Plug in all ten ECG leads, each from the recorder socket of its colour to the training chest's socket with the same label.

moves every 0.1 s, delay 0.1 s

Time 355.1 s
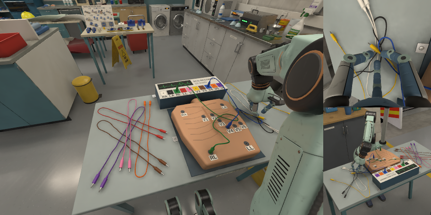C546 R621609350541590487413543526020t500482647i516509646m484509647e563522284 E487546

hold
hold
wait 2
R506500498500498500500
R513501496501497500500
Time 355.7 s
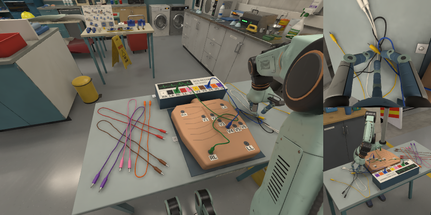C546 R621609350541591487413542526020t500482647i516509646m484509647e563522284 E487546

R520504494501495500500
R522507494500494500500
R516512496500495500500
R508515498500497500500
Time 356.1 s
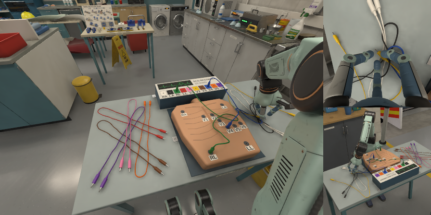C546 R630611348541591491411542520020t500482647i516509646m484509647e565522283 E487546

R503513499
R501510500
R500506500
hold
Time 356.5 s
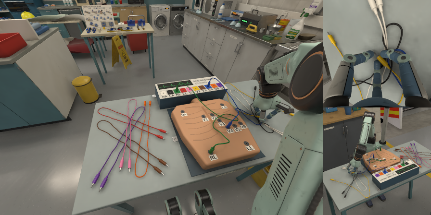C546 R631616348541591491411542518020t500482647i516508646m484509647e566523285 E487546

Ri500502501
hold
Ri494498501m499501500
Ri491497498m506498500
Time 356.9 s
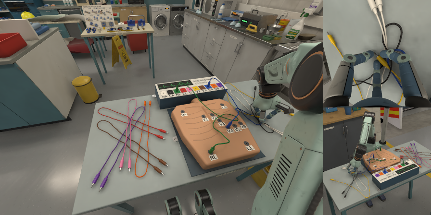C546 R631616348541591492411542518019t500482647i516507646m484508647e566523285 E487546

Ri491496497m510495496
Ri490496495
Ri488497494
Rm507498497
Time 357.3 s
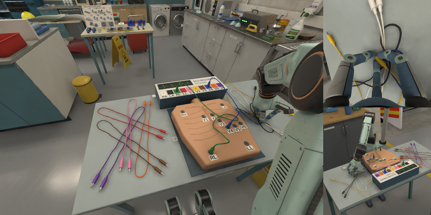C546 R631617348541591491411542518013t500482647i511503645m487505646e566523285 E487546

Ri489499495
Rm508499497
hold
Rt500499500i490500495
hold
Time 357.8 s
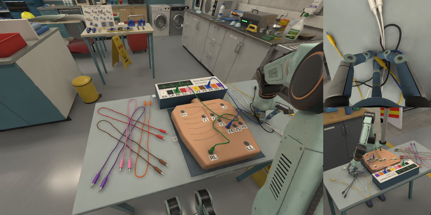C546 R631617348541591491411542518013t500482647i510503645m487505646e566523285 E487546

hold
R500497500
R500494500
hold
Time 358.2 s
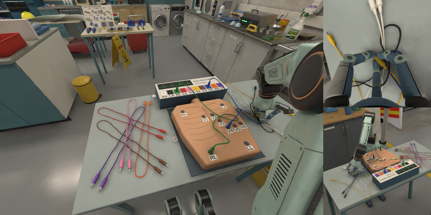C546 R631616348541591491411542518013t500481647i510503644m486505646e566523285 E487546

Ri491500496m509498496
hold
hold
Ri484495493m518493491
Ri483495493m519492491
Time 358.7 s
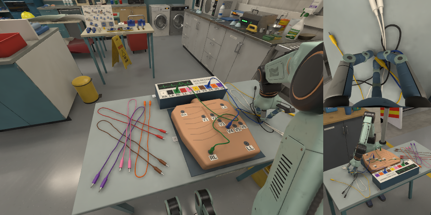C546 R631615348541591491411542518013t500481647i510503644m486505646e566522284 E487546

hold
Ri483499492m518494491
Ri483501493m518495491
hold
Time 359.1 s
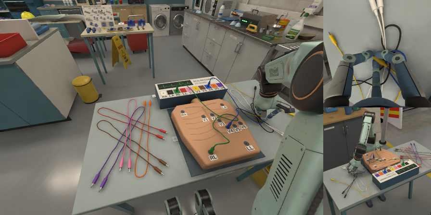C546 R631615348541591491411542518012t500481647i509498645m487504647e566522284 E487546

hold
hold
hold
R505498500500498500500
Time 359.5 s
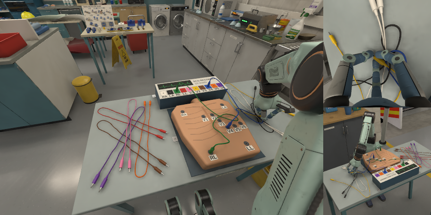C546 R631615348541591491411542518012t500481647i509498645m487504647e566522284 E487546

R510496501500496500500
R519497501501494500500
R526498501501492500500
R529500502500491500500
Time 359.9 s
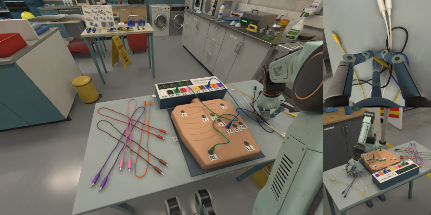C546 R635614348542591494410542514012t500481647i509498645m487504647e568522284 E487546

R529502502500491500500
R523504501500492499500
R516504501500494499500
R509504500500496500500
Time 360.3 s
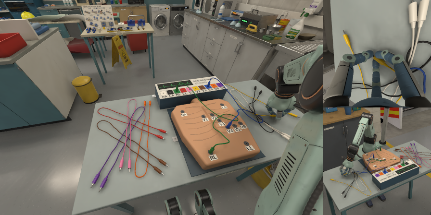C546 R647615349542591499409542502012t500481647i509498645m487504647e572524285 E487546

R506505500
R503503500501499499500
hold
R499500500500500500500
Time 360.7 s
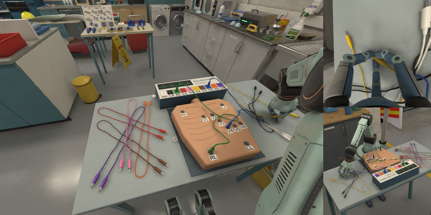C546 R650617349542591501409542498012t500481647i509498645m487504647e574525286 E487546

hold
hold
Ri489498495m514496494
Ri496500498m505499498
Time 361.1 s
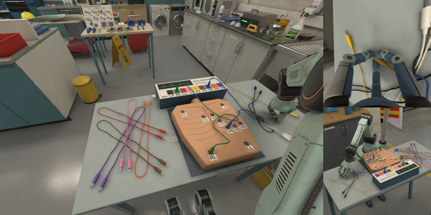C546 R650617349542591501409542498012t500481647i509498645m487504647e574525286 E487546

Rt500499500i501501500m499501500
Rt500496500i502503500m497502500
Ri503503500m496502500
Rt500499500m497502500
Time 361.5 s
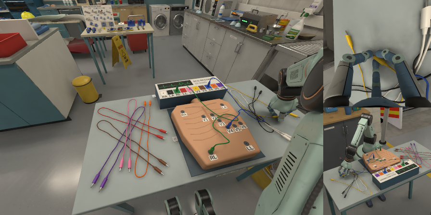C546 R650617349542591501409542498015t500480647i511499645m486504647e574525286 E487546

Rt500502500
Rt500502500m498502500
hold
Rm498502501
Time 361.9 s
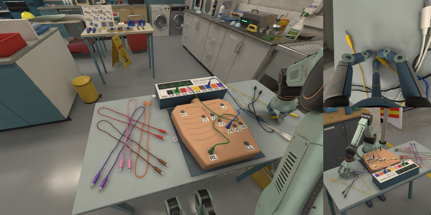C546 R650617349542591501409542498018t500480647i513500645m484505646e574525286 E487546

hold
R500497500
R499494500m498502501
R496490500500500498500i504505500m498502500
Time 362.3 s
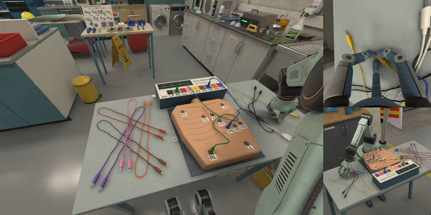C546 R650616349542591501409542498019t500480647i513501645m483506647e574525286 E487546

R492487500500501496500i504507501m500502500
R486486501499502492500i503507501
R481486502499503488500i501505501m501501500
R477488501499504486500m501501500
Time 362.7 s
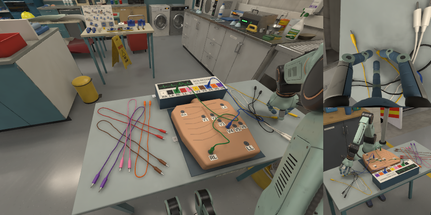C546 R647611349548588500412548500023t500480647i516507646m482509647e570523284 E487546

R477491501499504486500
R479495501499503487500
R481500502500502489500
R485505501500502493500
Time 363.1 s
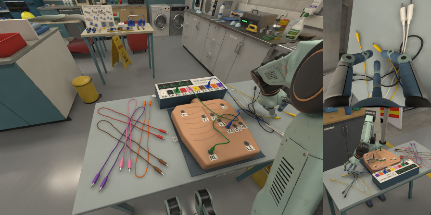C546 R638606349565576497424565503023t500480647i516509646m483510647e563520282 E487546

R490507501500501496500
R495507500
R498505500
R500503499
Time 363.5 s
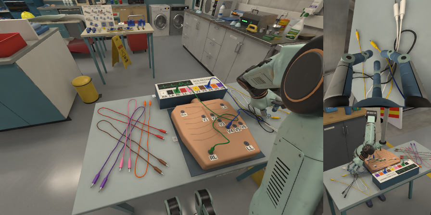C546 R633609350571571496429571505023t500480647i516509646m483510647e560521283 E487546

hold
hold
hold
hold
R507500500500500501500
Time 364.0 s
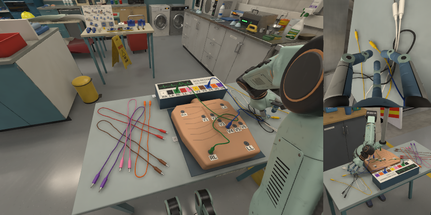C546 R633609350570571496429570505023t500480647i516509646m483510647e561521283 E487546

R515501500500500502500
R523504499500500504500
R525507499500499504500
R522510499500499503500
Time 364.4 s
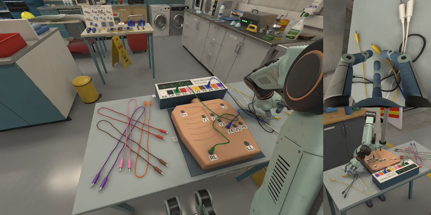C546 R640611349567574496426567504023t500480647i516509646m483510647e563522284 E487546

R516512500500500503500
R510511500
R505509499
R502505500
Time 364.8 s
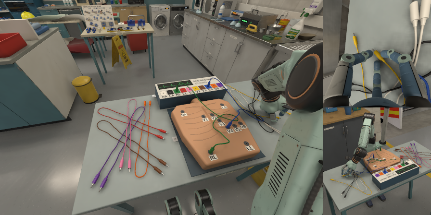C546 R646616349565576496424565504023t500480647i516509646m483510647e567524287 E487546

R500502500i501501500m500501500
hold
hold
Ri492496498m509497498
hold
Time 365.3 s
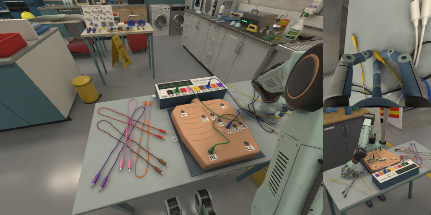C546 R646616349565576496424565504022t500480647i517509646m483508646e568525287 E487546

Rm508497498
Ri495499499
hold
hold
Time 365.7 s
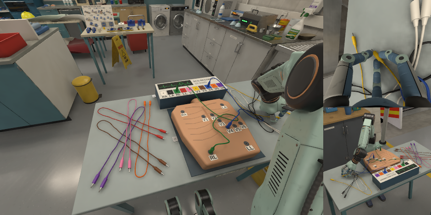C546 R646616349565576496424565504016t500480647i513506646m488506646e568525287 E487546

hold
hold
hold
R500495500
R500491500m505500498
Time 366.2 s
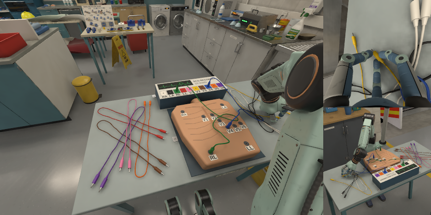C546 R646616349565576496424565504016t500480647i512506646m488506646e568525287 E487546

R500493500
hold
hold
Ri487494496m512494496
Ri481491490m519490490
